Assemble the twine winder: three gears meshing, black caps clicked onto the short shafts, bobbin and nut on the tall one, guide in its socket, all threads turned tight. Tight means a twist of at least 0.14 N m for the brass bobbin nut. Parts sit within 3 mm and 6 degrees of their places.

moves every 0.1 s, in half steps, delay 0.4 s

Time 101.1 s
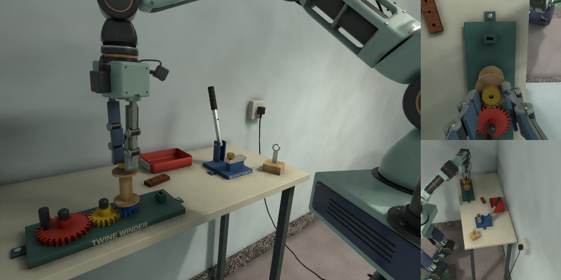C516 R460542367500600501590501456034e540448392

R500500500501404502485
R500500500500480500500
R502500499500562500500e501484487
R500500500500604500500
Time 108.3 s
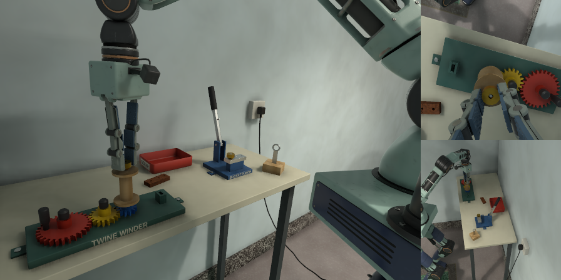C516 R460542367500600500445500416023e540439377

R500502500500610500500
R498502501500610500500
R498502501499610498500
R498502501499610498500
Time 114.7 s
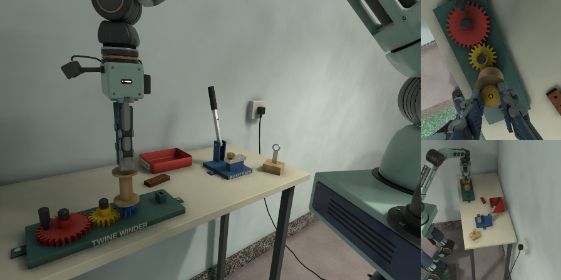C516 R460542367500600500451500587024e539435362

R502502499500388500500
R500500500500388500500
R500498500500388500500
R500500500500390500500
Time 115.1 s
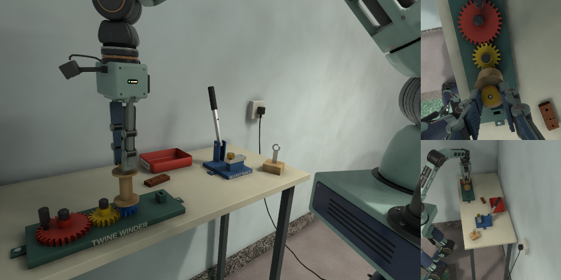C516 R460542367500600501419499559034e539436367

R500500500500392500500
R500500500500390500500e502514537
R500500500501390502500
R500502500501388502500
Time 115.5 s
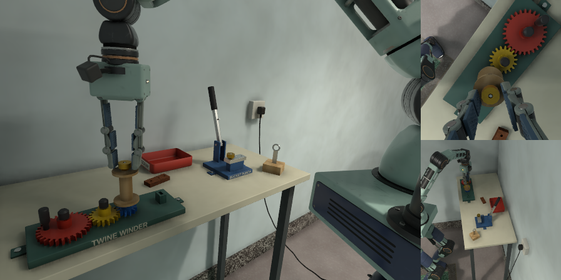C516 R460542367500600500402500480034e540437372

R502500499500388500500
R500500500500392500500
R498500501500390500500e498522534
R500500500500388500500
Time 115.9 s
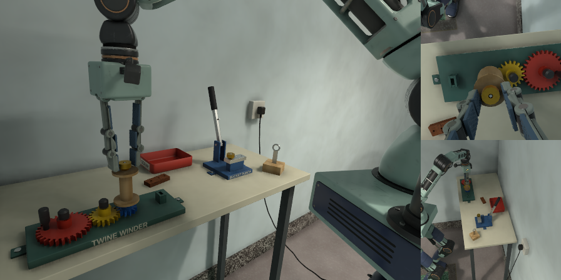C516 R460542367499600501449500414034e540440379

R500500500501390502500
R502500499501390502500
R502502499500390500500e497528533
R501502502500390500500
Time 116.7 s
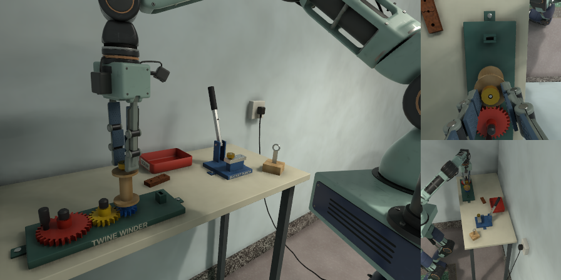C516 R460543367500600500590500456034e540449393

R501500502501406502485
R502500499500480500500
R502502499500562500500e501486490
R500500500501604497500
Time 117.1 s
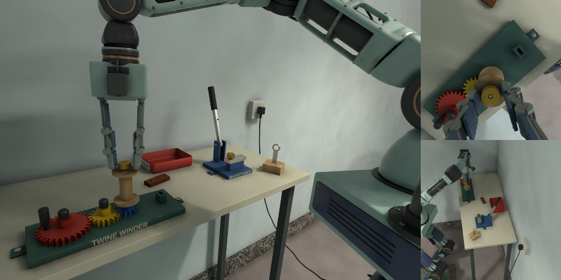C516 R460543367500600500593500536034e539455398

R500500500499612498500
R500500500500612500492
R500500500500610500500e503476475
R500500500499610498500
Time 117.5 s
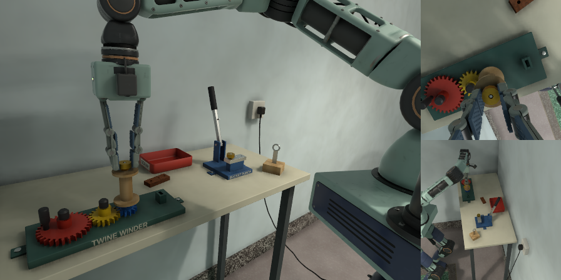C516 R460543367499600500595500533024e540453397

R500500500499610498500
R500500500499610498500
R500500500499612498500e500480471
R500500500499612498500
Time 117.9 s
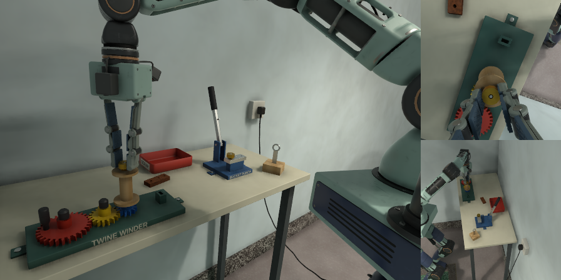C516 R460543367500600500588500452024e540448391

R500500500499610498500
R500500500499610498500
R500500500500610500500e499486472
R500500500500610500500
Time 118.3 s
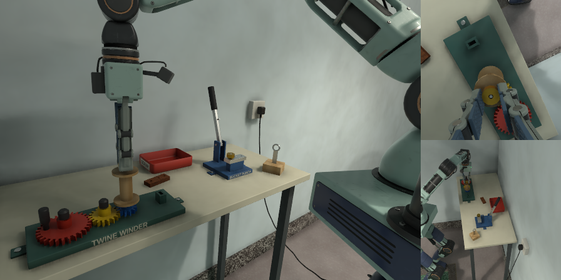C516 R460543367500600500524500403024e541443384

R498502501499610498500
R498502501499610498500
R498502501500610500500
R500502500500612500500
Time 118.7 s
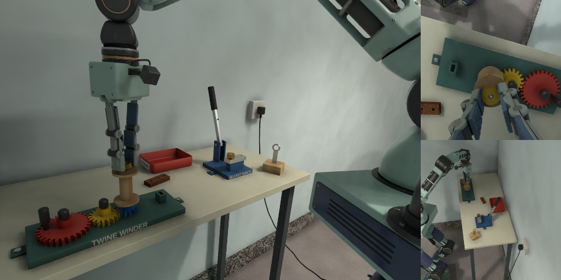C516 R460543367500600500445500417023e540439378

R498502501500610500500
R498502501500610500500e496492476
R498502501500608500500
R498502501500608500500
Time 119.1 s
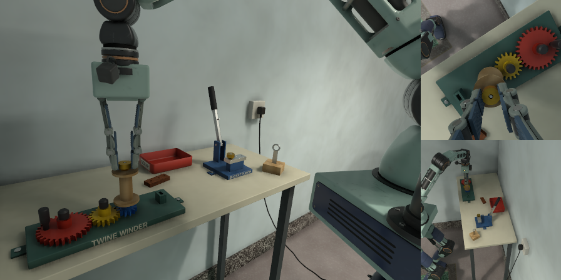C516 R460543367500600500401500485023e540437371

R498502501499602498500
R498502501499564498500
R498502501500524500500
hold
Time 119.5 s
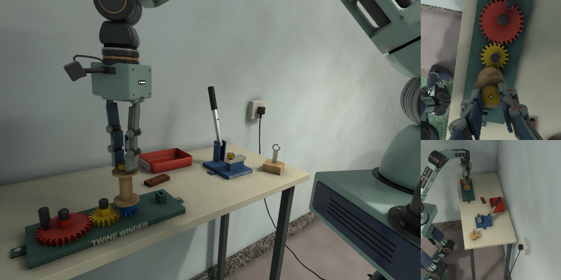C516 R460543367500600500422500562023e539435365

hold
R498500501500456500510
R498500501501414502500
R501502502501398502500
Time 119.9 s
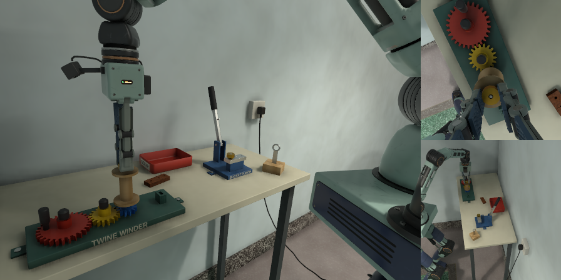C516 R460543367500600500451500587023e539435362

R502502499502398499500e503508531
R500500500502398499500
R500500500500398500500
R500500500500398500500
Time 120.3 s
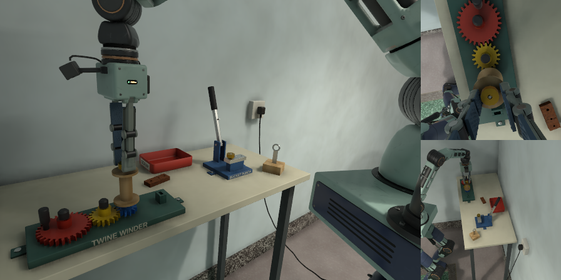C516 R460543367500600500421499561034e539435366

R500500500500398500500
R500500500500398500500
R502500499500398500500
R500500500500400500500e503514534
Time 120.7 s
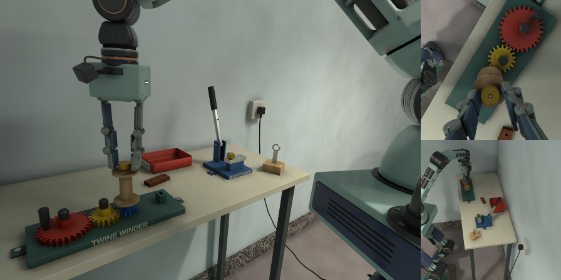C516 R460543367500600500401500489034e540437372

R500500500501398502500
R501500502501398502500
R500500500500398500500
R500500500500400500500
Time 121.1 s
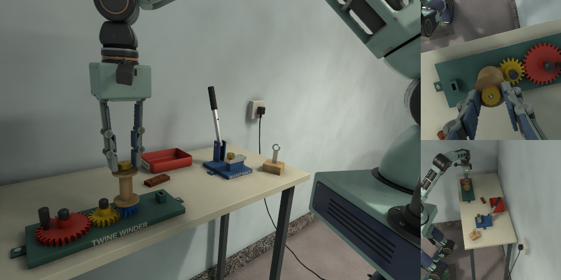C516 R460543367500600500436501423034e540440378

R500502500500398500500
R500500500500400500500e497524533
R500500500500400500500
R500500500501398502500
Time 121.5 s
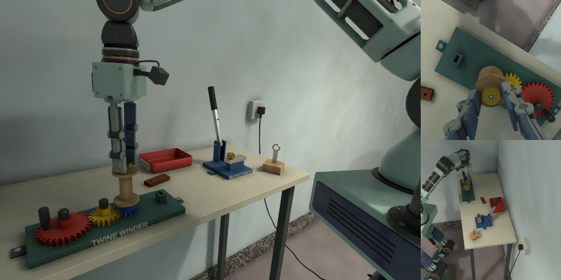C516 R460543367500600500507500400034e540443384

R502500499501398502500
R500502500500398500500e497528528
R500500500500412500485
R500500500500484500500
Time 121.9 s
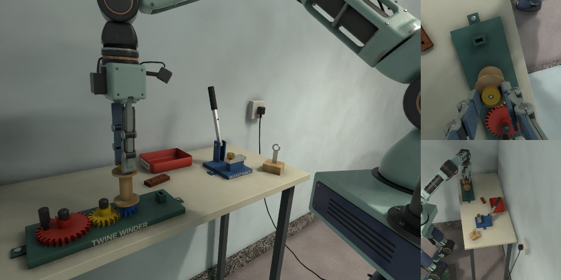C516 R460543367500600500574500432034e540447391

R500500500502560499500
R500500500502598499500e501478476
R500500500500606500500
R500500500497606499492
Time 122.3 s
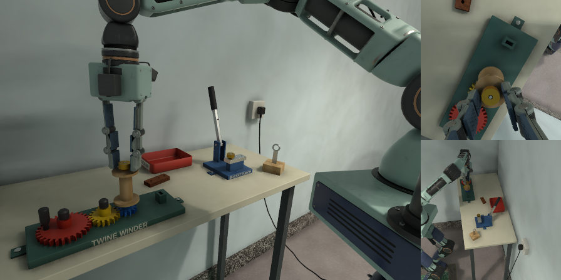C516 R460543367500600500600500491029e540451394

R500500500499604498500
R500500500500602500500
R500500500500604500500e500484474
R500500500499602498500
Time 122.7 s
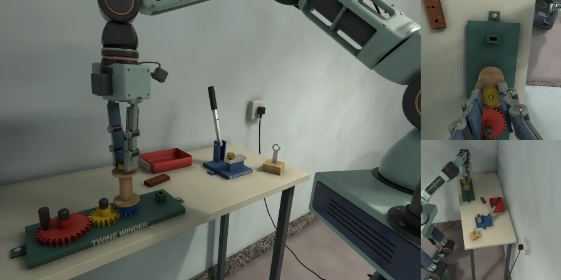C516 R460543367500600500570500429024e540446389

R498500501499596498500
R498500501500560500500
R498500501500522500500
hold
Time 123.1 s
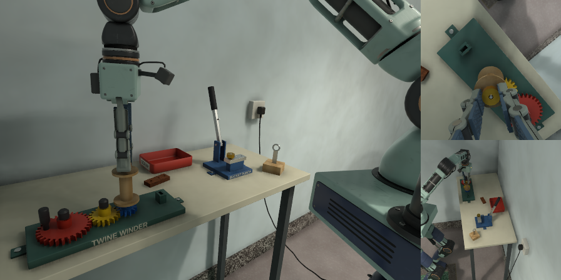C516 R460543367500600500500500400024e540442383

hold
R498500501500522500490
R498500501500544500500
R498500501501554502500
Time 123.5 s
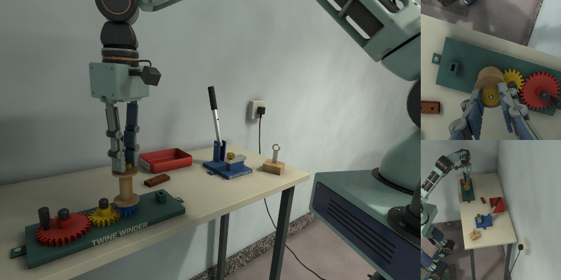C516 R460543367500600500464500407024e540441380

R498500501500556500500
R498500501500554500500
R498500501500554500500
R498500501500556500500
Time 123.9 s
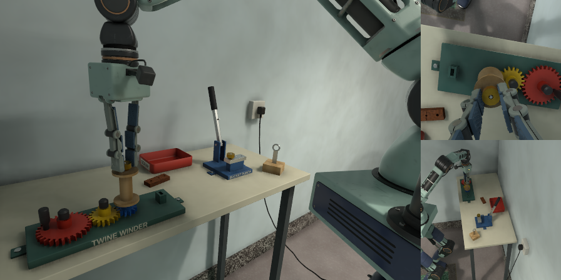C516 R460543367500600500445500416023e540440378

R498500501500556500500e501494490
R498500501500554500500
R498500501500554500500
R498500501500554500500
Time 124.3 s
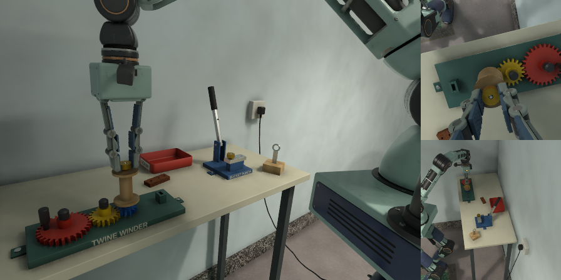C516 R460543367500600500416500445023e540438374

R498500501500556500500
R498500501500556500500
R498500501500554500500
R500500500500500500500
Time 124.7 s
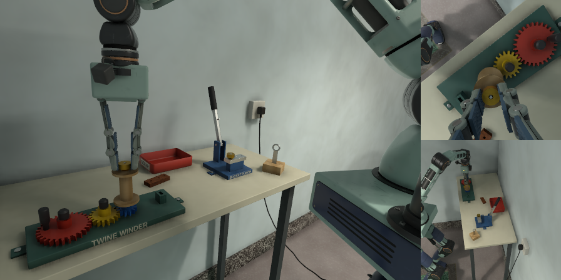C516 R460543367500600500401500483023e540437372

hold
hold
hold
hold
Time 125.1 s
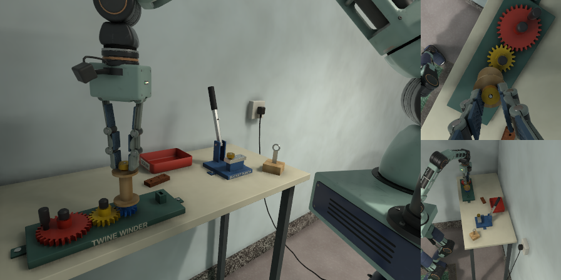C516 R460543367500600500402500518025e540436369

R500500500500500500512
hold
hold
hold
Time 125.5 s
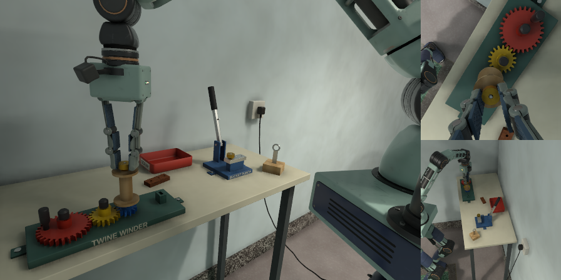C516 R460543367500600500400500508024e540436370

hold
R501488502
R505468504500498500500
R524458518503492501500
R551464538504486502500
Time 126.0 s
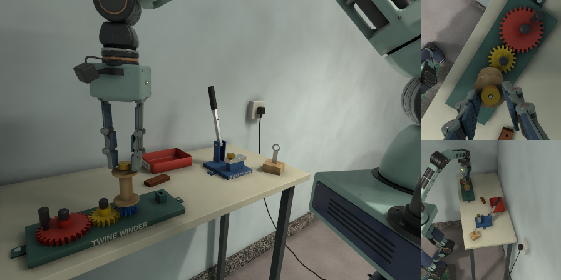C516 R460543367500600500400500508036e540436370

R572476556505480504500
R584486567507476503500
R587492568508474502500
R587496568508472502500
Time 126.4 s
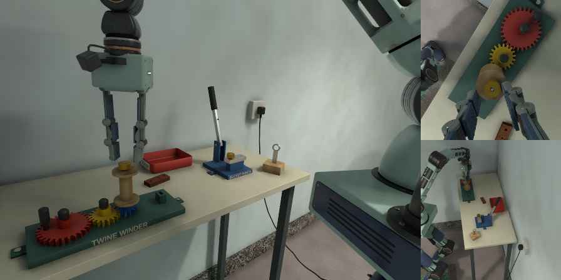C516 R463537369499600501400499504036e547431370

R591500570509470503500
R589502571509470503494
R588502569509470503500
R588504569509470503500
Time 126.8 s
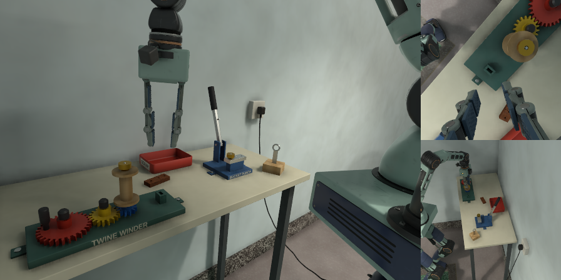C516 R482534383496600506401497486036e564422368

R589506571509468503500
R588508569508468502500
R589510571511468502500
R588510569511470502500
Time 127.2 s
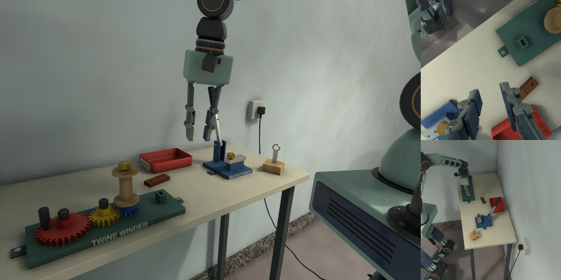C516 R501534398490599511407495463030e578417363

R589510568509470503500
R589512571509468503500
R589514571511470502500
R588516569510472501500
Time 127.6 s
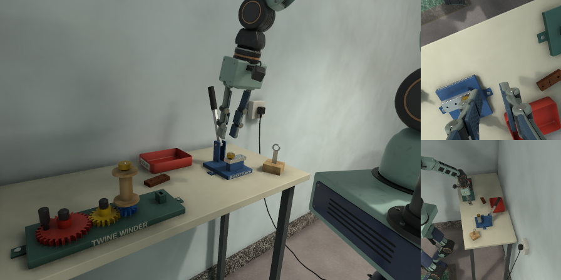C516 R521536413484598514418495443030e586415358

R587520568508472502500
R587524568508472502500
R576528558507478500500
R556530542507484500500
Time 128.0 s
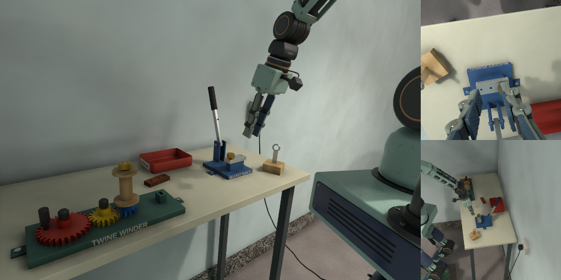C516 R540539427478596516433497426030e590415360

R532522524504490500500
R513510508
R501500502502498499500
hold
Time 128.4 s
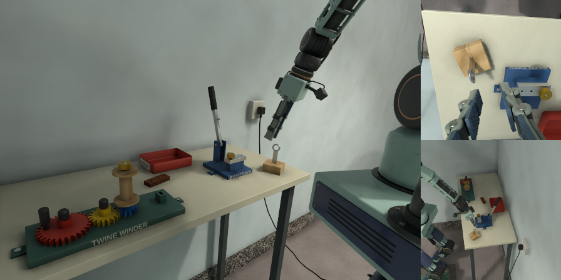C516 R557545440473595516447499415030e594417370

R500500500
hold
R501512497
R498530494
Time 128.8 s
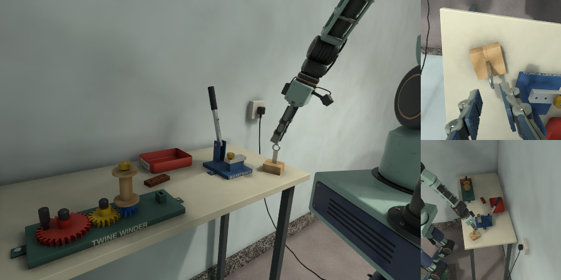C516 R560546442472595516450500413030e595417372

R498546494
R500552496
R501550497
R500542500
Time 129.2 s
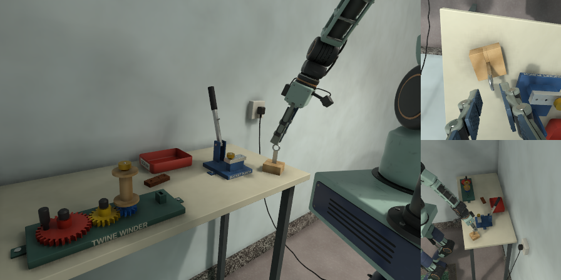C516 R560550442472595516450501413030e595418374

R500528500
R502512499
hold
R500500500499502498470
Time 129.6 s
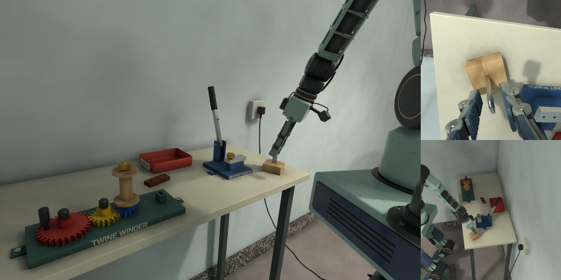C516 R560560441472595516451500413030e597422383

hold
R500498500500500500500
hold
R500500500
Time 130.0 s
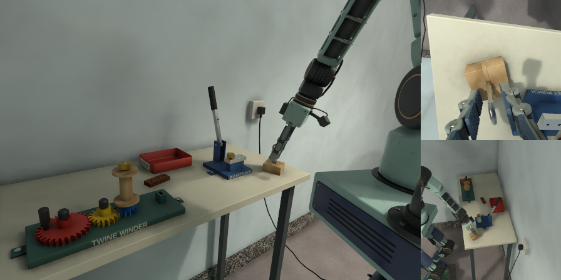C516 R560562441473595516450500413028e597422384

hold
hold
hold
R500480500
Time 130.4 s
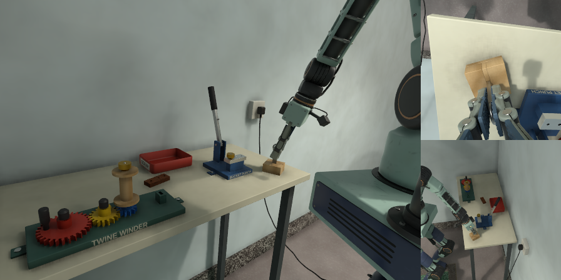C516 R560562441473595516450500413005e597422384

R499460498
R490454492
R477462484498502501500
R454470466496506500500
R430478447496508500500
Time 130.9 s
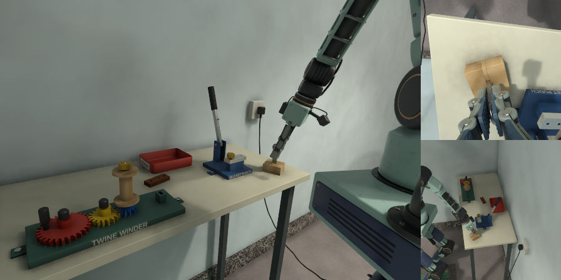C516 R560559441473595516450500414005e596420380

R417484437494510499500
R413488435493510500500
R411490432491512501500
R411492432492512503500
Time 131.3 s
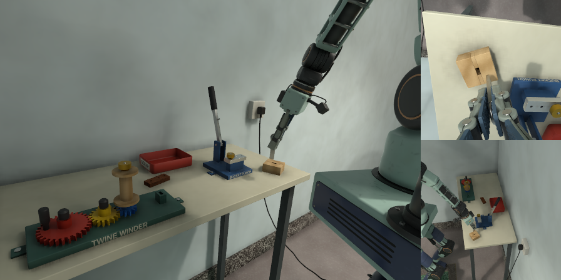C516 R553551436473595515447499415005e591417371

R411494432494514502500
R411494432493514500500
R411496432491514501500
R409498433491514501500
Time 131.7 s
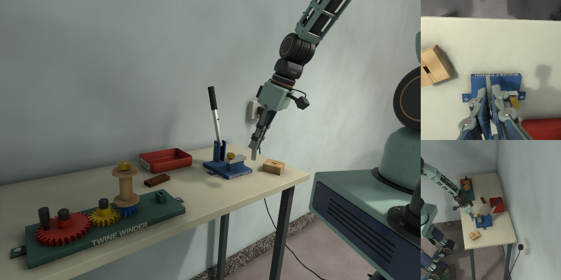C516 R534548422475596513440496420005e585416365

R412498433491512501500
R411500432492512503500
R412502431492514503500
R412504431493512500500
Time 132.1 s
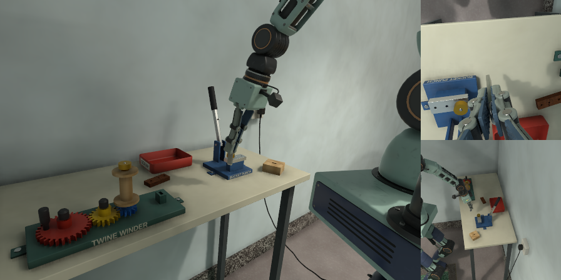C516 R514547407477597512432493427005e578417364

R412506433493512500500
R417512437494510502500
R433518448494508502500
R453522464497506502500
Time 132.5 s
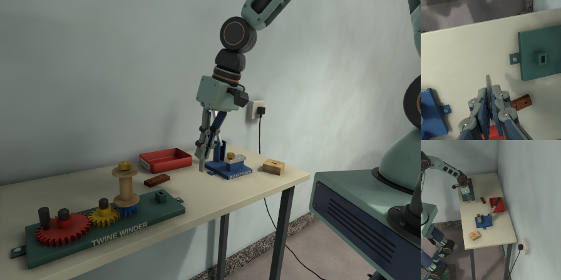C516 R495548393478597509426489434005e568420364

R476514482
hold
hold
hold
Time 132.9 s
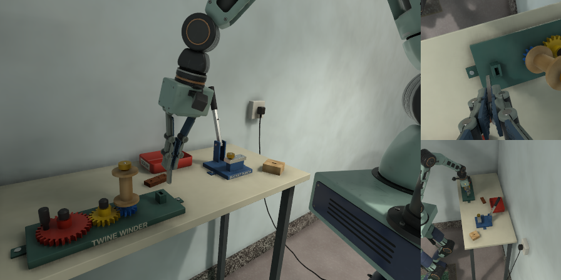C516 R478551381479598507421487440005e556424363

R500500500
hold
R501502502
R502504503499500498500
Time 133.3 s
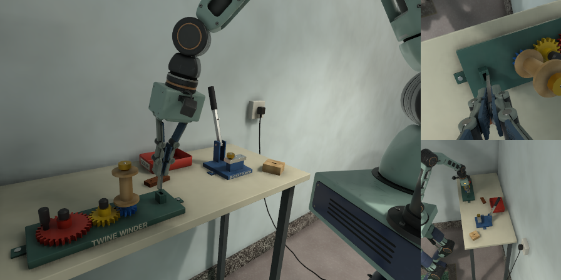C516 R476552380478597507421486440005e555424363

R502506503
R501508502
R500508500
R502508499
R501506502
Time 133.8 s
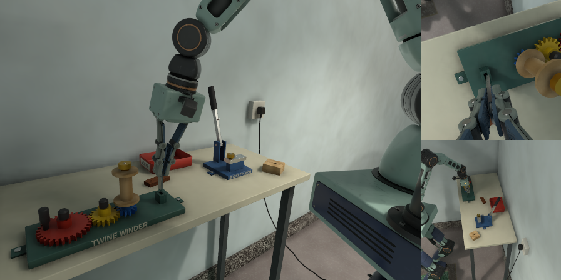C516 R477553380479598506421487440005e555425364

R502504503
R500504504502500499500
R498504501506500498500
R498504497511500498500
